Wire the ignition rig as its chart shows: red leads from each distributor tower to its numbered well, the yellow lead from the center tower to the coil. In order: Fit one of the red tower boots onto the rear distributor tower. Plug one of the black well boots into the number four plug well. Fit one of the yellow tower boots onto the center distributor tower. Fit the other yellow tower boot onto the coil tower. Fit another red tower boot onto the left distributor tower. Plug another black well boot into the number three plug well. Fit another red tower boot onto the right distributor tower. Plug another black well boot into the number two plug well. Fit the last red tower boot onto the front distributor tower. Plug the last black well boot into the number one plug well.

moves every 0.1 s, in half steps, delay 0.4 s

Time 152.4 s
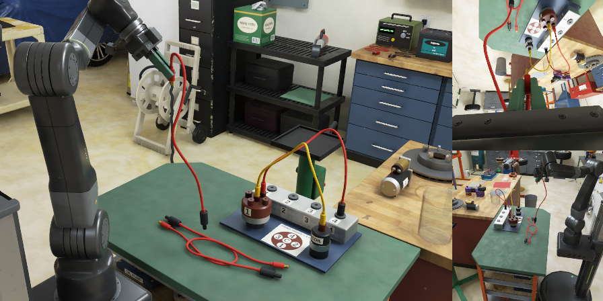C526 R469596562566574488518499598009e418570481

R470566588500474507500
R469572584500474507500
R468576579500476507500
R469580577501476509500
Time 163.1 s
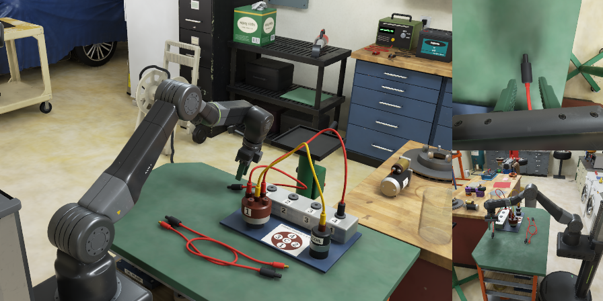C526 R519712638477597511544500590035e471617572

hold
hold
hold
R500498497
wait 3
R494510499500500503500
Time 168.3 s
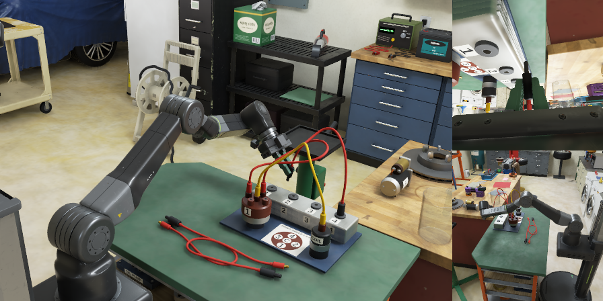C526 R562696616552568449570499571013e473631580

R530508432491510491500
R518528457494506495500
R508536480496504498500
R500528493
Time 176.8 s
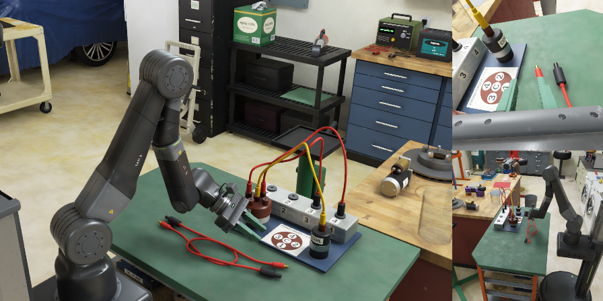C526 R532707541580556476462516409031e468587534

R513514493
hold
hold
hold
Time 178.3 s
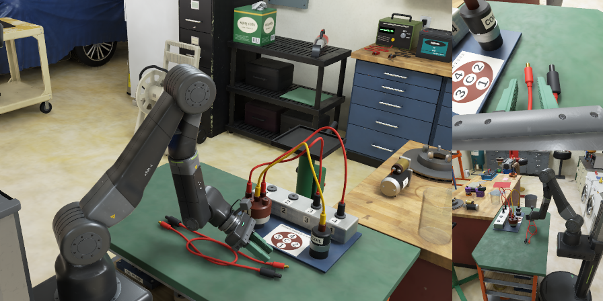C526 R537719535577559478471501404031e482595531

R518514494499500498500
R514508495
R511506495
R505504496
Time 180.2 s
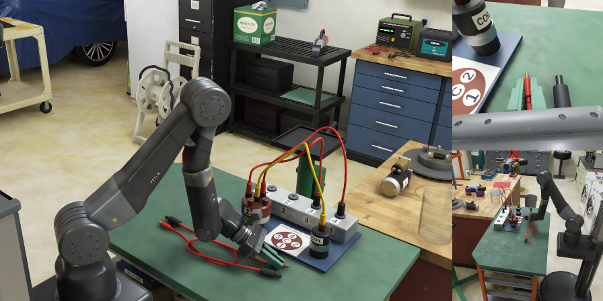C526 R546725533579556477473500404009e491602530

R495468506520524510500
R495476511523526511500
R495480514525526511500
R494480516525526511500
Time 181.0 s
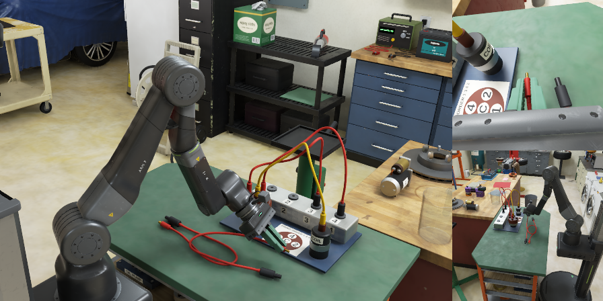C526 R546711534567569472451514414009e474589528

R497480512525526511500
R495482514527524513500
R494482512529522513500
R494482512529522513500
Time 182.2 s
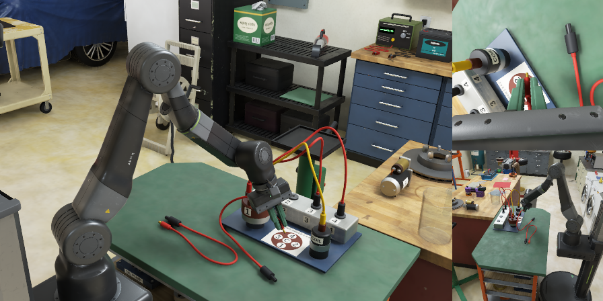C526 R545699544535593500411534470009e461580524

R486474542529518516500
R483472549530516518500
R481470556530516518500
R479468560530514518500
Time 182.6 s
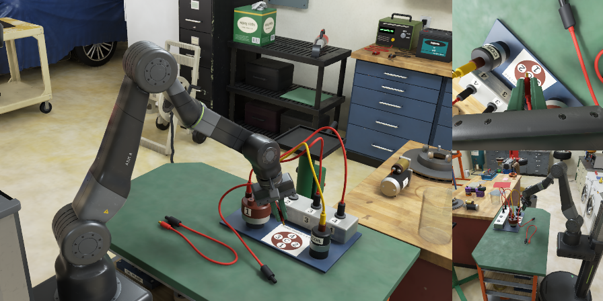C526 R545695548529595513405530488009e460579521

R477466564532512517500
R475470565533510518500
R477476564530508518500
R480498551523504515500
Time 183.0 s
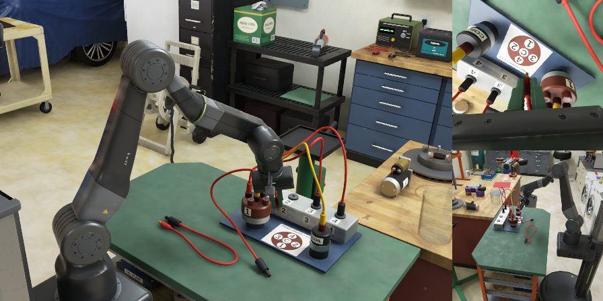C526 R542689558521593530402519507009e459578520

R485522538517502510500
R491532519509502506500
R495528504
R496516498501500502500
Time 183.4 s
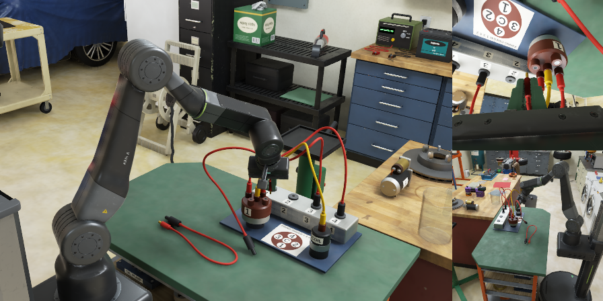C526 R538683574512585551402503518009e459579521

hold
hold
hold
hold
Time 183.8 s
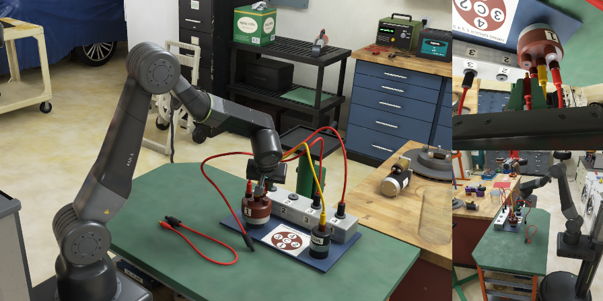C526 R536689577509583556402498519011e462581522

hold
R497502500499500498500
R496508498498500497500
R496510498499500496500
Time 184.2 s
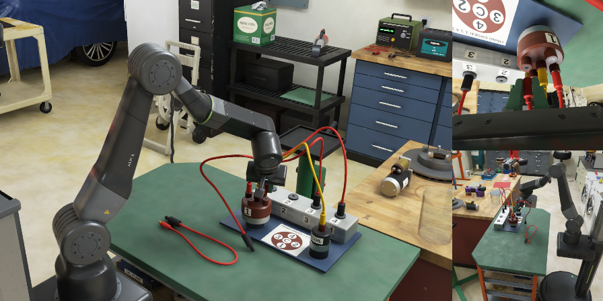C526 R536689577508582556402497519013e463581522

R496510498
R497510500
R497510500
R497510500
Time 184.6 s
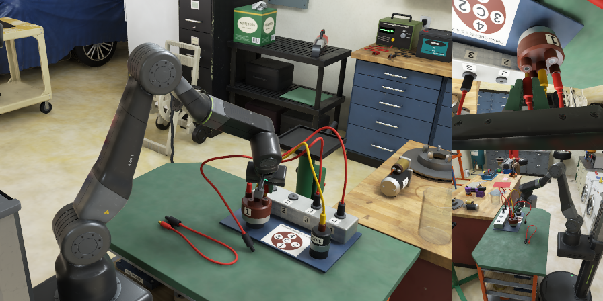C526 R536690577509583555402499519014e463581523

R497512500
R497514500
R497514500
R497516500
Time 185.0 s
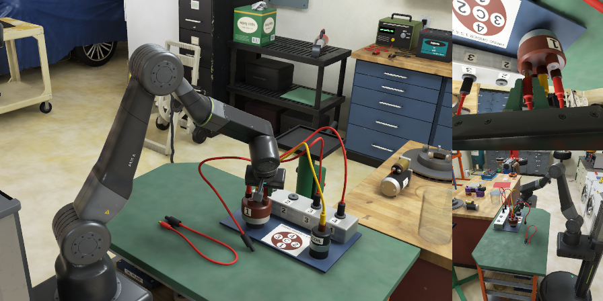C526 R536693577510583556402500519014e463581523

R497518500
R497522500
R497518500
hold
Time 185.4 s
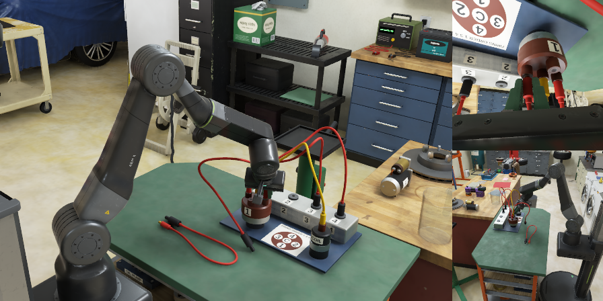C526 R536694577511582556402500519014e464582523

R497514500
R497510500
R497504500
R497500500
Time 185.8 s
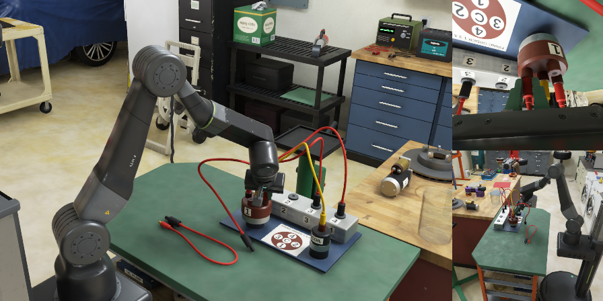C526 R536696577511582557402500519014e465582524

R497494500
hold
hold
hold
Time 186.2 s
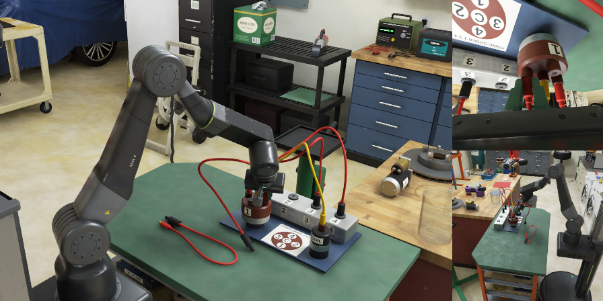C526 R536696577511582556402500519014e465582524

R497498500500500500500
hold
hold
hold
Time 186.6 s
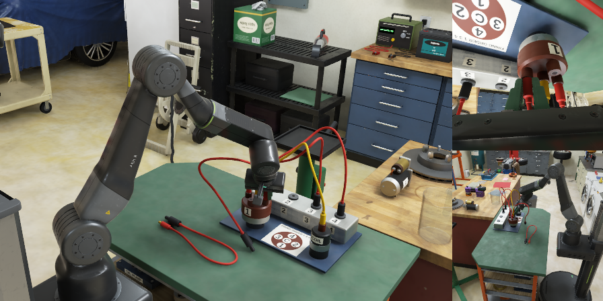C526 R536696577510583555402500519014e465582524

R496498498500500500511
hold
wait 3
R498486494
R496470484
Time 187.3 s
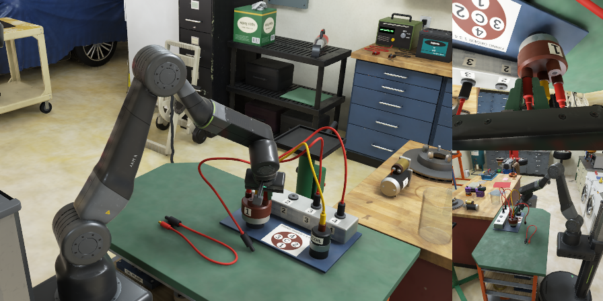C526 R536696577510583555402500519014e465582524

R492456469499498498500
R487454455496494498500
R482480437488482494500
R476518419480470490503
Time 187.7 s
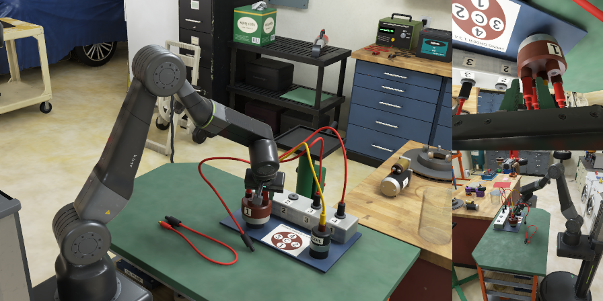C526 R536694576510583555402500519025e463581522

R475538424478462486500
R480536441477458485506
R493524470476458483500
R509510499476458483503
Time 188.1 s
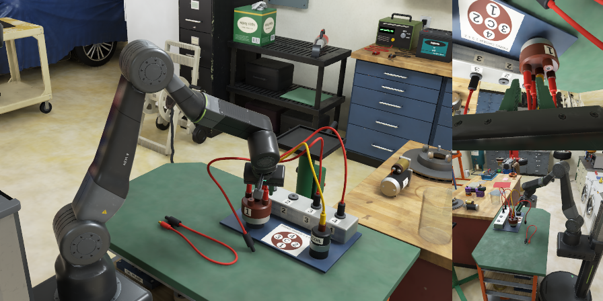C526 R533688565508586551401504509025e458578517

R521508512475458486500
R524514510476458488500
R504500499477458482500
R474476484480462475500
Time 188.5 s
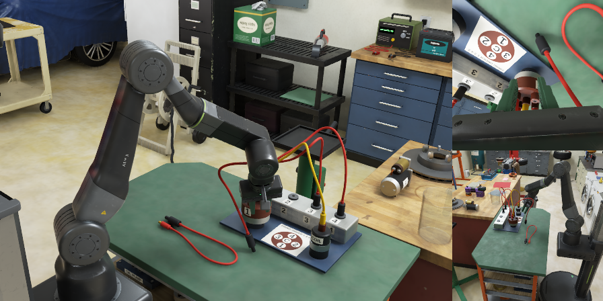C526 R530694555505592540403513482031e459578517

R443456472485466469500
R429452467488472467500
R435468471493478470500
R449490480495482476500
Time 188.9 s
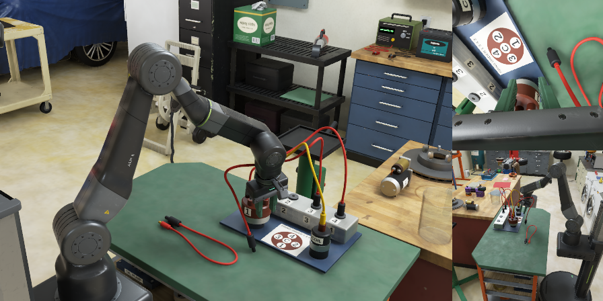C526 R534696556505597524415517450034e461580522

R474512491497488485500
R496524501
R504522502
hold
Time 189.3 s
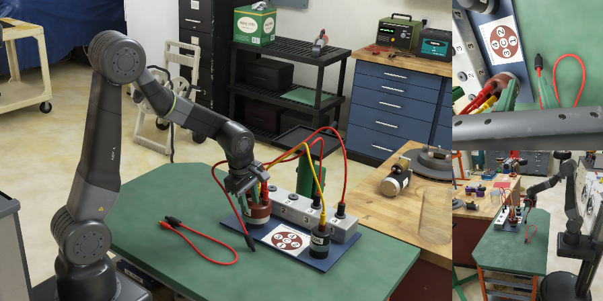C526 R522687550523596519434529431034e442572514

hold
hold
hold
R499500498
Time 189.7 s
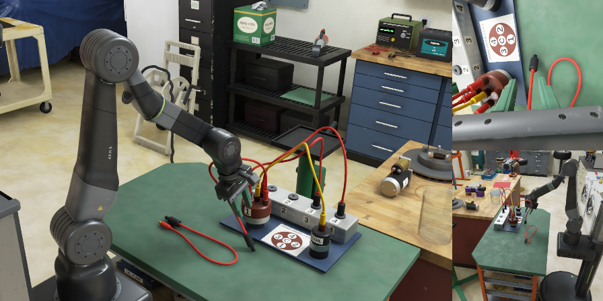C526 R519691550528594518439532427034e440572514

R503510490
R506518484503504500500
R508504484511512505500
R507484490517518507500
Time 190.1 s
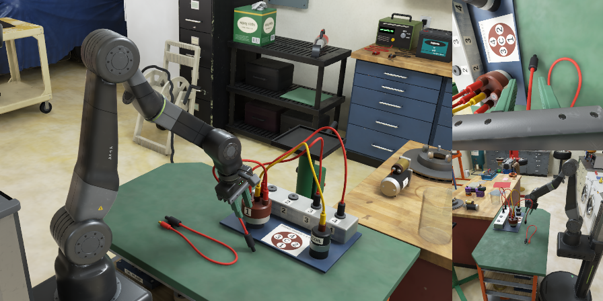C526 R519691549528594519439532427034e440572514

R506478495524524510500
R507486500529528513500
R508520497533532515500
R505550494535534514500
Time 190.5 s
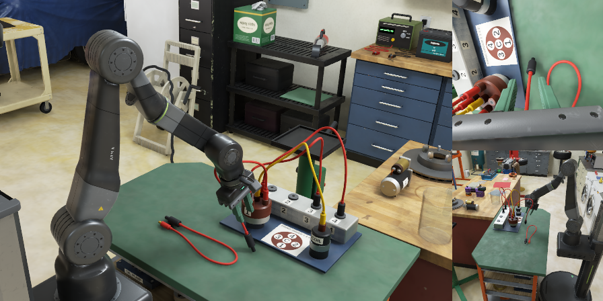C526 R520693547527594521436534431034e442572514

R499554491533534511500
R493540490531536509500
R486530491530536508500
R484528492529532509500
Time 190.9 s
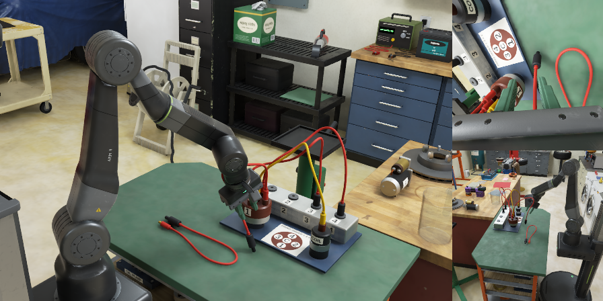C526 R522694546525590537419540457034e447573512

R493530497523528508500
R502534503516522506500
R505532511510512503500
R505524514
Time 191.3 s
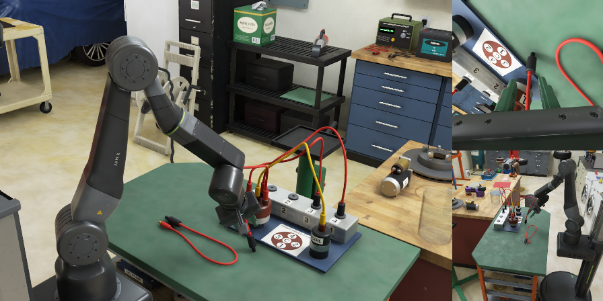C526 R521702544529582548410541486034e453575510

R504512509
hold
hold
hold
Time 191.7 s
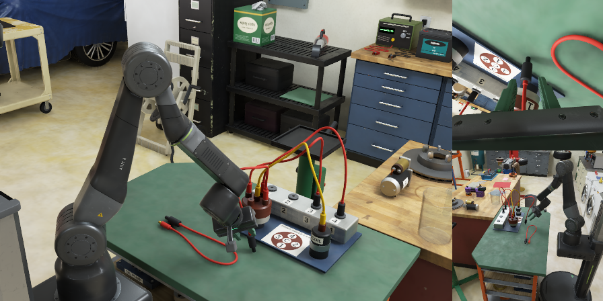C526 R521709545534577554407537505034e461578510

R500502503503504500500
R502506503507510503500
R504508502512516506500
R504508502514522509500
R504510505516526508500
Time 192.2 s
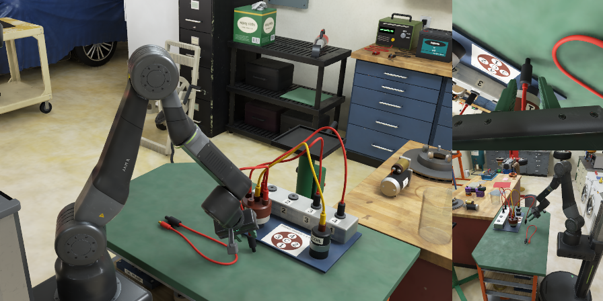C526 R522711546534577554407537506034e463579510

R504510505517526510500
R505510504516522508500
R506510505512518506500
R508514511507510503500
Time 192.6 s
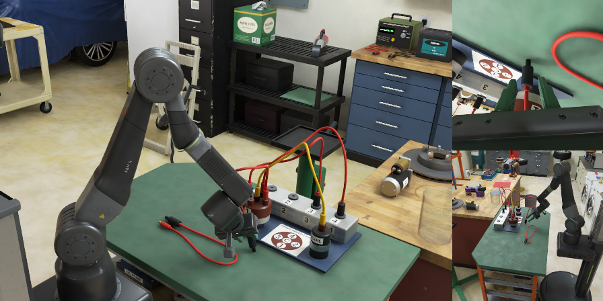C526 R523712547537575555407532519034e467580510

R509518516
R509518516
R507514513
hold
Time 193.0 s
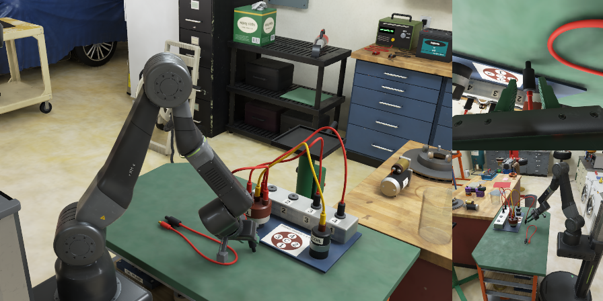C526 R524715548542571556410524537034e472583509

R500502503
hold
R497498500501500502466
R497498500
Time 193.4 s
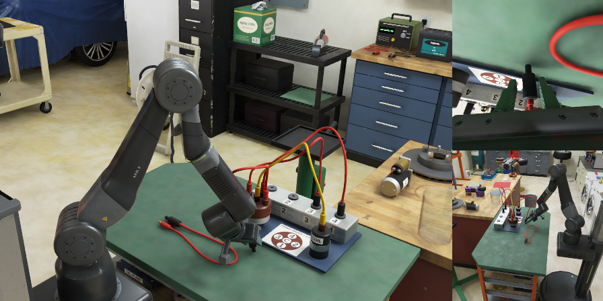C526 R527719551543570557411523539034e477586510

hold
hold
hold
hold
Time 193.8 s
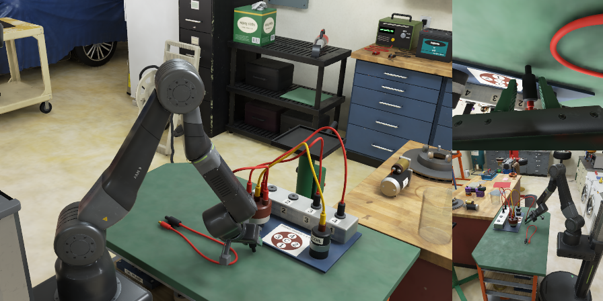C526 R527719551543570557411523539034e477586511

hold
hold
hold
R497484500
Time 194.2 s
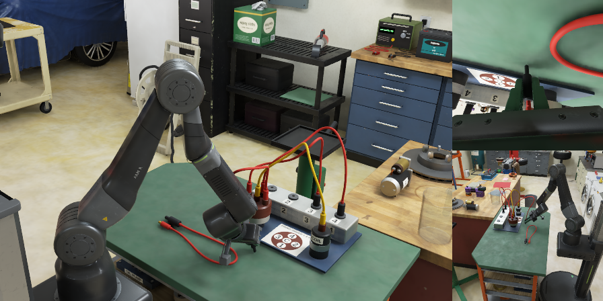C526 R527719551542570557411522539013e477587511

R497466502
R495448506502504506500
R494438509502510513500
R499432513504516519500
R503432518505522524500
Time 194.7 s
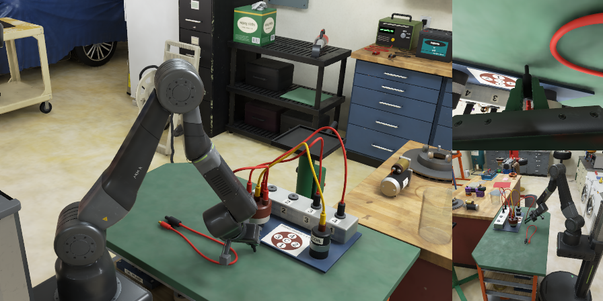C526 R527718551542570557411522539013e476586511

R508432521506526525500
R513428525506530523500
R515426528505534521500
R515424534504534519500
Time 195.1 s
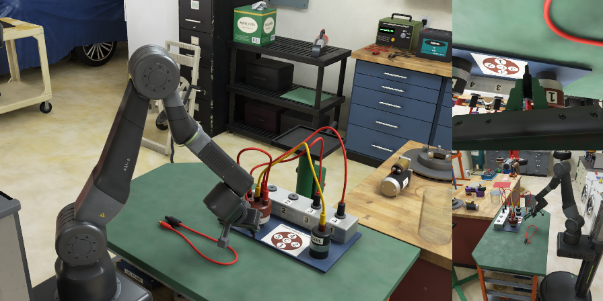C526 R526706553540573556412514545013e462578512

R511422539506536518500
R508422541504536516500
R506426543502536513500
R503430542499538513500
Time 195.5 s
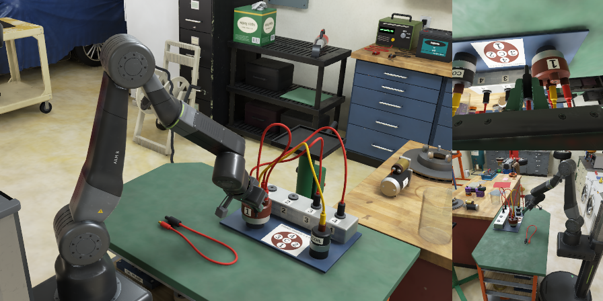C526 R530689559538578550424495565013e445573513

R502436540498538511500
R502440538496538508500
R504448536495538504500
R506454535497538502500
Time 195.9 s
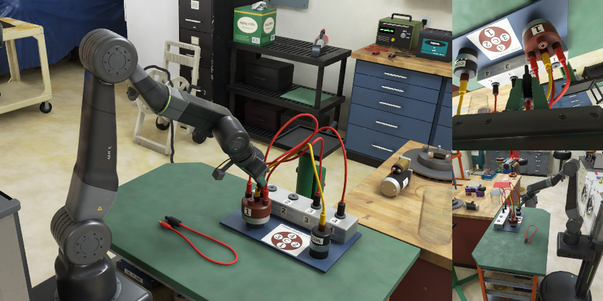C526 R531674567540581543441487580013e439571513

R509462533496538501500
R512468531496540501500
R512476531496540501500
R512482531494538499500
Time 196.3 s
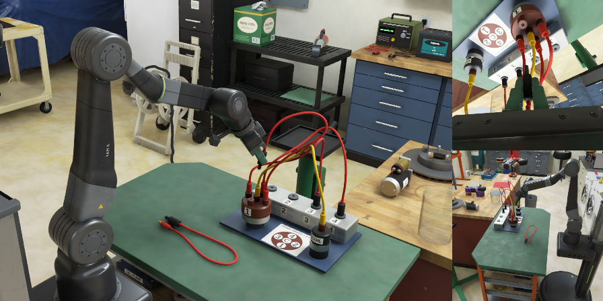C526 R532662575545585528467487593013e436571515

R515488531494538499500
R521494532494538499500
R522504531494538499500
R524510530494538499500
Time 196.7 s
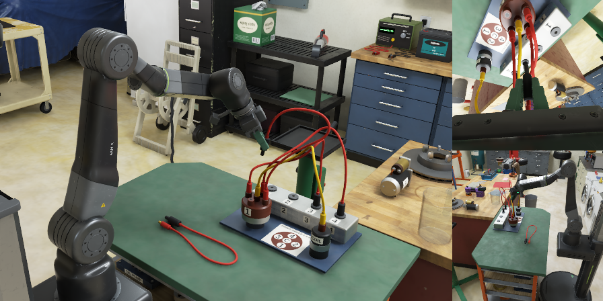C526 R534655582550586511495490599013e438573522

R525514529493536500500
R530520528493536500500
R533526525494538499500
R534530523496538498500
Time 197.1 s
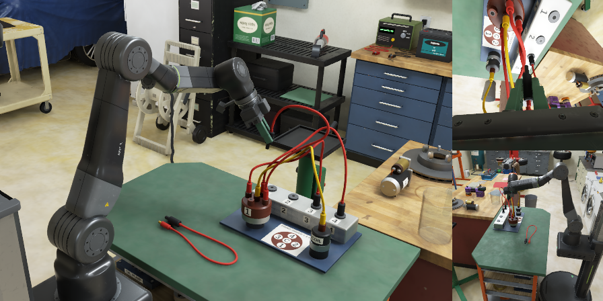C526 R539654589551586493523495597013e445578533

R534534520495538496500
R534540517492538496500
R535546514492536496500
R534552510494536495500
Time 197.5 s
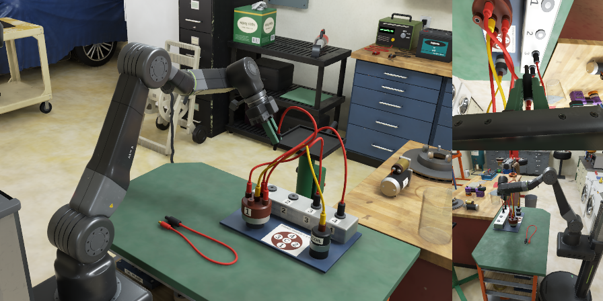C526 R545658596546585475549499587013e455587548

R531558505494536495500
R530564503493536493500
R526572499493536493500
R521578495493534493500
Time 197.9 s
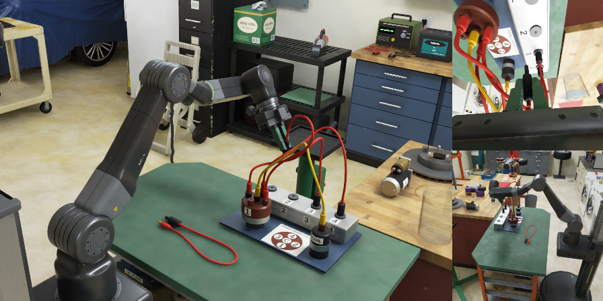C526 R553667600539582459571501570013e466602561

R515576494495524496500
R506568495498514497500
R500550497
R498532497
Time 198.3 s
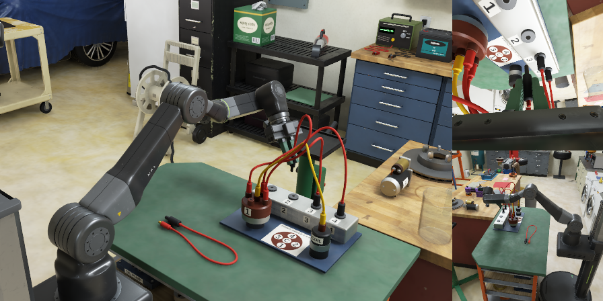C526 R559681601529579445588501548013e476621571

R499516498
hold
hold
hold
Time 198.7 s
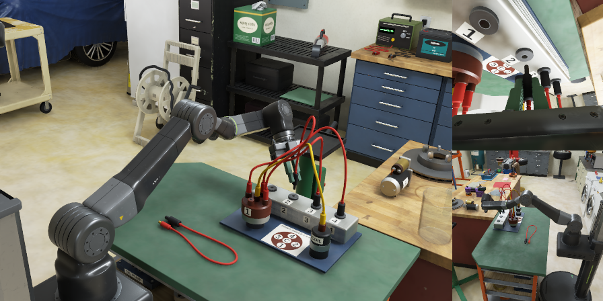C526 R562696601524576440593500537013e481633575

R498498497
R496502495501500502500
R497506492
R496508491501500502500
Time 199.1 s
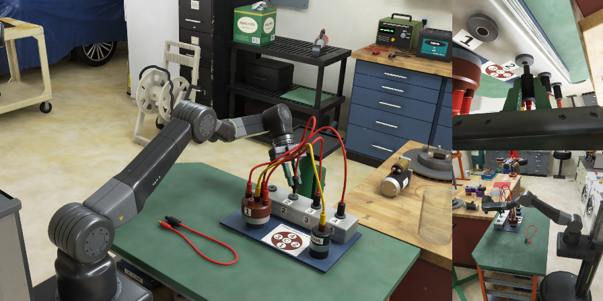C526 R562698600524576440593500537018e481634575

R495508494
R498508497
R499510498
R499510498
